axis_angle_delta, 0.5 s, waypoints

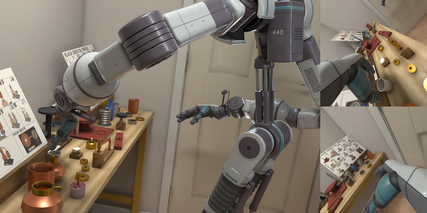R 392 -166 68, 37 83 -42, 87 -46 -16, 119, tips 21 -14 152, 30 130 154, 6 130 154. L 460 545 87, 33 23 -91, -57 82 0, 64, tips 21 -16 154, 30 -101 155, 6 -101 154. Base. Camera -663 1419 634, 59 -76 -26, -77 -63 11

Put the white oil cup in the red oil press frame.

right position: -0.1 0.0 0.0; thumb: 0.0 0.0 0.0; index: 0.0 0.0 0.0; middle: 0.0 0.0 0.0
left position: 0.4 0.0 -6.1; rotation: 0.44 -0.90 0.00 0.7; gripper: 6.5; thumb: 0.0 0.0 0.0; index: 0.0 0.0 0.0
base: 0.0 0.0 0.0
